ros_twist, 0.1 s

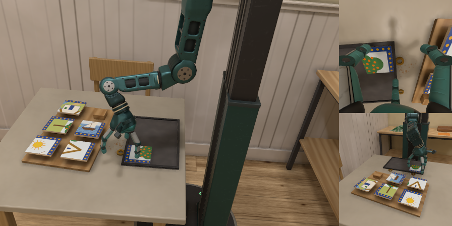R 295 117 812, 3 3 -100, 85 -53 1, 124, tips 0 -70 153, 61 35 153, -61 35 153. Base. Camera 112 1017 1599, 2 -83 -56, -100 -7 7

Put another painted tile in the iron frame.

twist: {linear: {x: 0.271, y: 0.036, z: 0.037}, angular: {x: -0.07, y: 0.08, z: -1.74}}
gripper: {position: 0.125}
thumb: {thumb_x: 0.000, thumb_y: 0.000, thumb_z: 0.000}
index: {index_x: 0.000, index_y: 0.000, index_z: 0.000}
middle: {middle_x: 0.000, middle_y: 0.000, middle_z: 0.000}
cmd_vel: {linear: {x: 0.000, y: 0.000}, angular: {z: 0.00}}
